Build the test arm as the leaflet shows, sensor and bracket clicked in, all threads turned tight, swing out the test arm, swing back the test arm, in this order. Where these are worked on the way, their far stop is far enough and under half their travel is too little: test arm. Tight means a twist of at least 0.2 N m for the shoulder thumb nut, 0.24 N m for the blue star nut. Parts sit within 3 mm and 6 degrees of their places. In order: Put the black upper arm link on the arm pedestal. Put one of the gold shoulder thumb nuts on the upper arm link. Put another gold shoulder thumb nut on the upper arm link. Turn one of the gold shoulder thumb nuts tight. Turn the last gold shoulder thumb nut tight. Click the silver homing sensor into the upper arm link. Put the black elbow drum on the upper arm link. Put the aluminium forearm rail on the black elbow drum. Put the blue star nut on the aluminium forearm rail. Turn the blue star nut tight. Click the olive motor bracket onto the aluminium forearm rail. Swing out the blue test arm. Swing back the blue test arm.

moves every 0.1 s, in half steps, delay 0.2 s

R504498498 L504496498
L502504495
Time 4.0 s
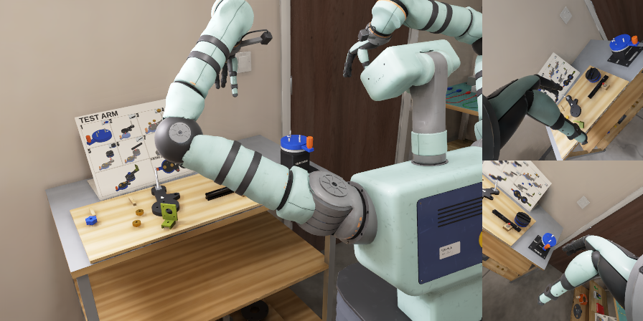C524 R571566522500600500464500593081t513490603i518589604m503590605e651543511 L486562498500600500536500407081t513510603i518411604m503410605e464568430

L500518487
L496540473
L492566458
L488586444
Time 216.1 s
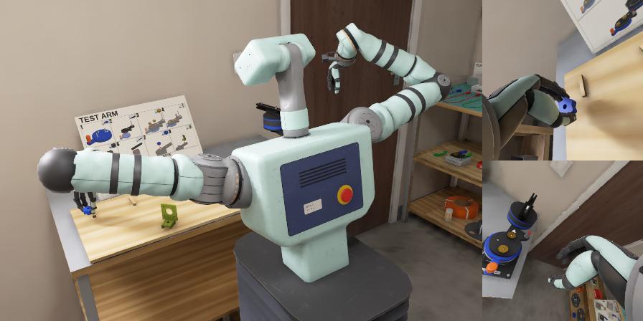C524 R571591588500600500492500600032t513517604i520561605m505562605e638583551 L374650521500600500583500445025t512479605i520442606m506441605e403583436

L502386499
L502390499
L499408498500500500500
L499436498
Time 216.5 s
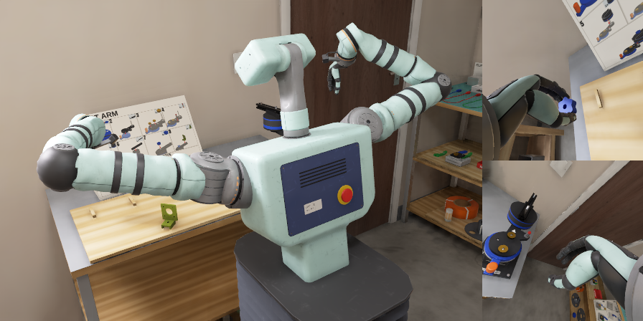C524 R571591588500600500492500600032t513517604i520561605m505562605e638583551 L374625521500600500583500445025t512479604i520441606m506441606e405580433

L502462499
hold
hold
hold
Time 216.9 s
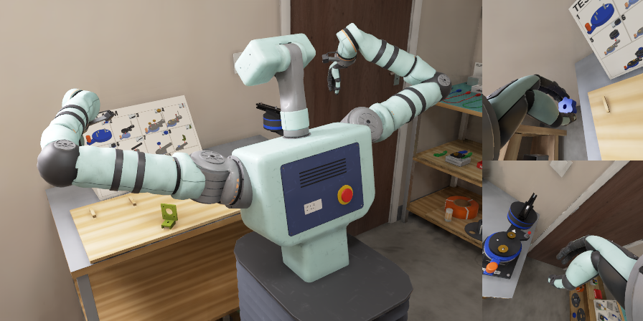C524 R571591588500600500492500600032t513517604i520561605m505562605e638583551 L374613521501600500583499444025t512479604i520441606m506441606e405579434

hold
B500499500
B500491500
L502496499 B500476500
B500462500
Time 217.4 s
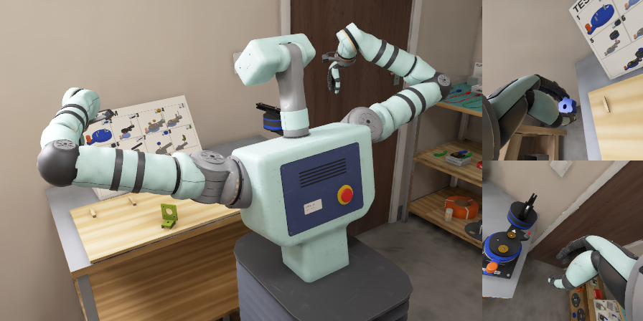C524 R571590588500600500492500600032t513517604i520561605m505562605e639583552 L374614521501600500583499445025t512479604i520441606m506441606e406579435

B500453499
B500450499
B500453500
B500464500
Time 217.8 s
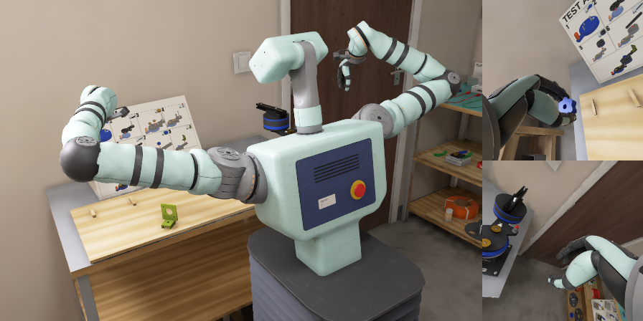C524 R590591599499600500492500600032t513517604i520561605m505562605e656583561 L393613532500600500583500444025t512479604i520441606m506441606e423579445

B500480500
hold
hold
Lt502484496m499509497
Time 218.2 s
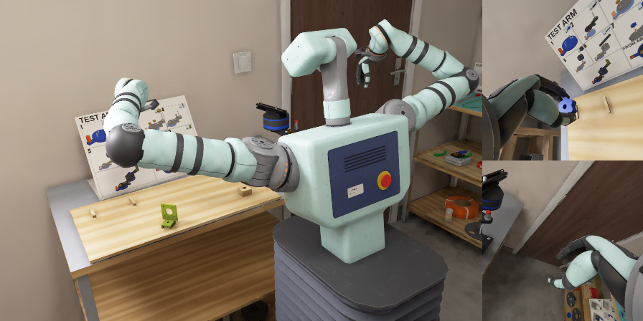C524 R599591604499600500492500600032t513517604i520561605m505562605e664582567 L402613537500600499583500444025t512479604i520441606m506441606e432579449

hold
hold
hold
hold
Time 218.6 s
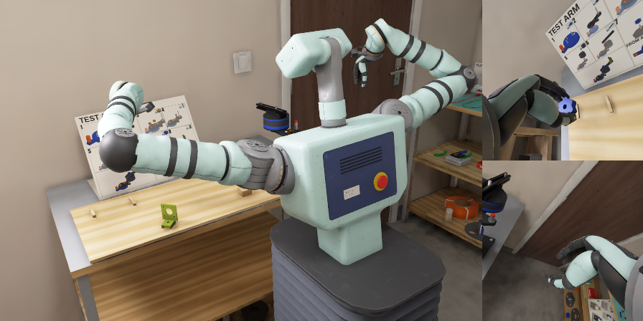C524 R597591603500600500492500600032t513517604i520561605m505562605e664583566 L400614536501600500583499444025t513479605i520442606m506441605e431579450

R498496496
hold
hold
L514496507500504500500
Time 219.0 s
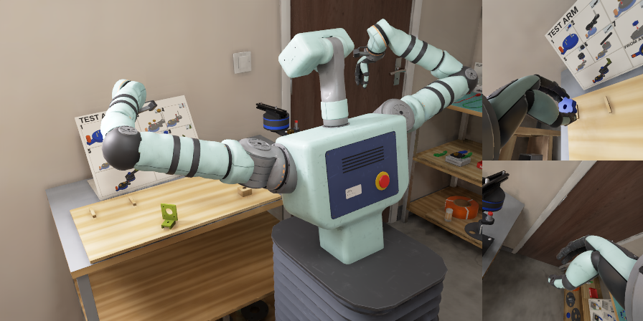C524 R598591603500600500492500600032t513517604i520561605m505562605e664583566 L400613536501600500583499444025t513479605i520442606m506442605e431579450

L528494518500508500500
L549494535500514500500
L569494550500522500500
L588492563500528500500
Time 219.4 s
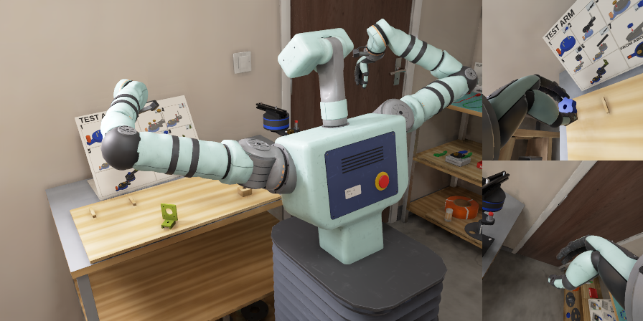C524 R598591603500600500492500600032t513517604i520561605m505562605e664583566 L404613539501600500581499441025t513479605i520442606m506442605e431579452

L600492571502530499500
L604492574502532499500
L605492575500534500500e496482572
L602492574500532500500
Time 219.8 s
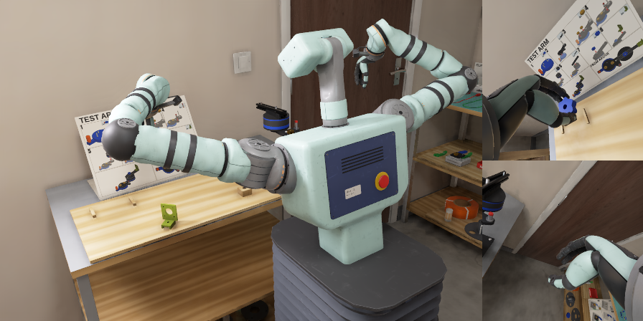C524 R598591603500600500492500600032t513517604i520561605m505562605e664583566 L424612554500600500567500425025t513479605i520442606m506442605e428577464

L602492574502532499500
L602492574502532499500
L602492574502534499500
L602492574502534499500
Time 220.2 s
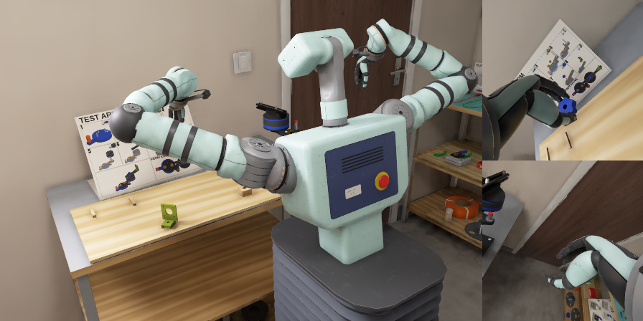C524 R598591603500600500492500600032t513517604i520561605m505562605e664583566 L447611570500600499546499411025t513479605i520442606m506442605e430573483

L602492574502532499500
L602492574502532499500
L601492573502532499500
L601492573504532498500
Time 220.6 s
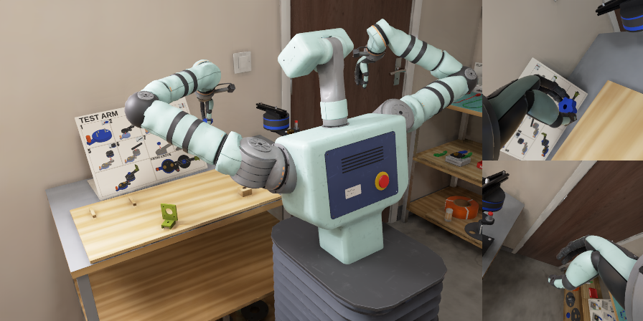C524 R598591603500600500492500600032t513517604i520561605m505562605e664583566 L470610587500600499523499403025t513479605i520442606m506442605e436572504

L602492574504532498500
L602492574502534499500
L600492575502534499500e575512582
L600492575504532498500
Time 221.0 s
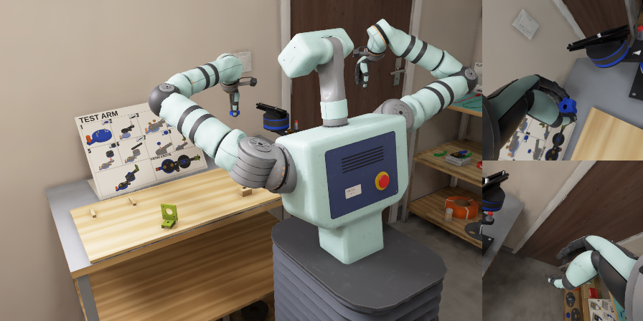C524 R598591603500600500492500600032t513517604i520561605m505562605e664583566 L492609603500600499498499400025t513479605i520442606m506442605e449574524

L599490572504530498500
L589492565504528498500
L576494556504526498500
L551496538504518500500
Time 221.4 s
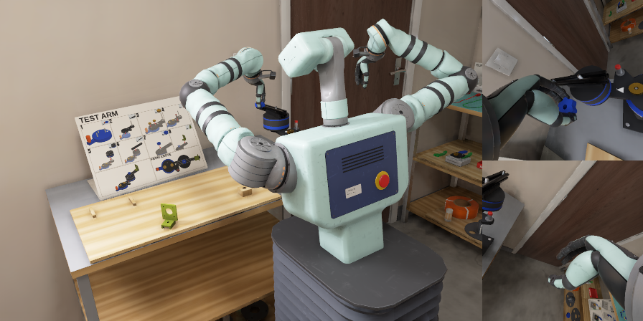C524 R598591603500600500492500600032t513517604i520561605m505562605e664583566 L515608620500600499474499403025t513479605i520442606m506442605e469578539

L530496522503510501500
L512494508
hold
hold
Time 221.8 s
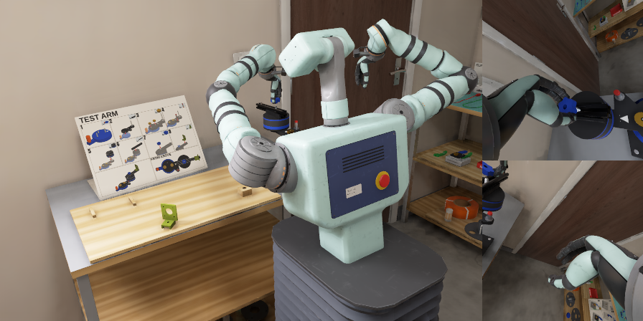C524 R598591603500600500492500600032t513517604i520561605m505562605e664583566 L526608627500600499463499407025t513479605i520442606m506442605e480580544

L497498499502500499500
L499498498
hold
L498502495t500484496
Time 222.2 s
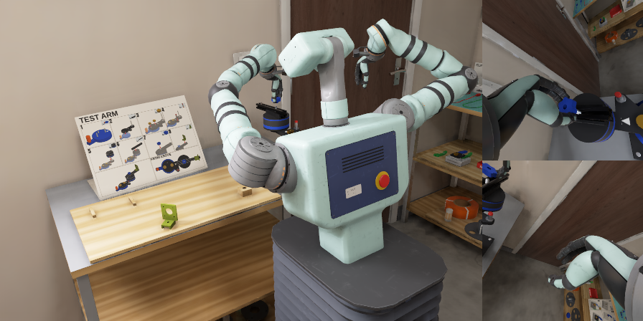C524 R598591603500600500492500600032t513517604i520561605m505562605e664583566 L525608628500600500463500407025t513479605i520442606m506442605e480580544

L498506495
L498508495
L498508496
hold
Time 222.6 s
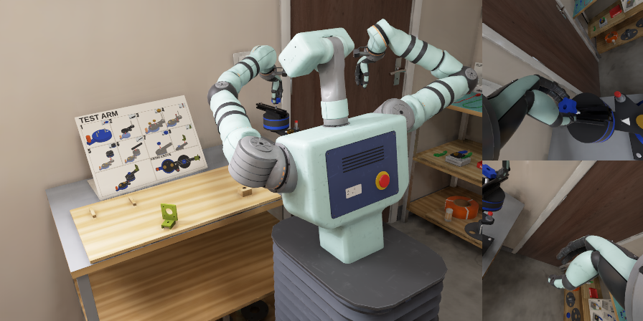C524 R598591603499600500492500600032t513517604i520561605m505562605e664583566 L525609628500600500463500407025t512479605i520442605m506442605e479581544

hold
hold
hold
hold
L498498495
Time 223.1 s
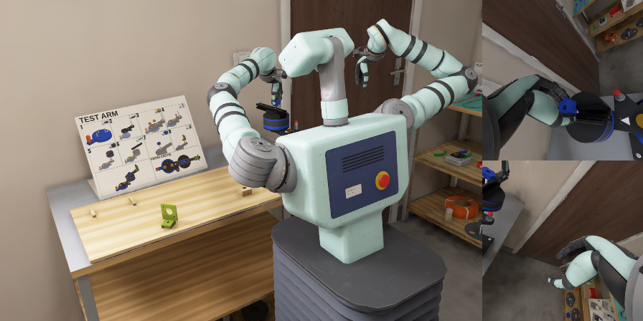C524 R598591603499600500492500600032t513517604i520561605m505562605e664583566 L525610628500600500463500407025t512479605i520442605m506442605e479581544

hold
L498496495
hold
hold
L501498497
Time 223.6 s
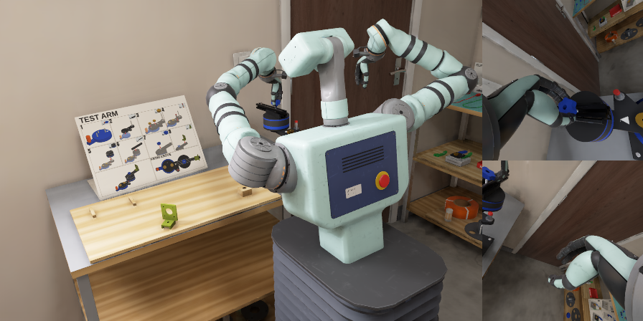C524 R598591603500600500492500600032t513517604i520561605m505562605e664583566 L525610627500600500463500407025t512479605i520442605m506442605e478581544

L501500497503500501500
L501502497t502483496
L500504496
L500506496
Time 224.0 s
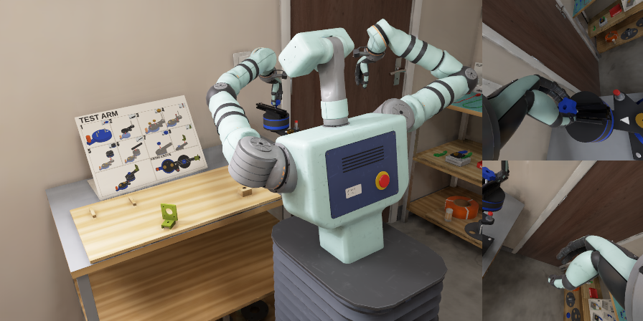C524 R598591603499600500492500600032t513517604i520561605m505562605e664583566 L525611628500600501463501407025t512480605i520442605m506442605e478582544

L498508496
L499508498
L501506497
hold
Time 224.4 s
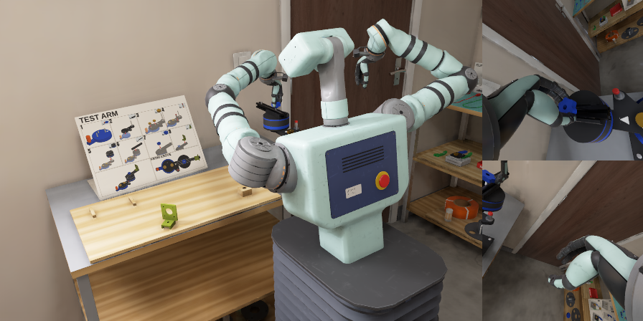C524 R598591603500600500492500600032t513517604i520561605m505562605e664583566 L525613628500600501463501407025t512479605i520442605m506442605e478583544

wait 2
Rt500497501i500504501m500502500
Rt500489502i500513502m500508502
Rt500479500i499520500m499518501
Rt500477498i498520498m498523500
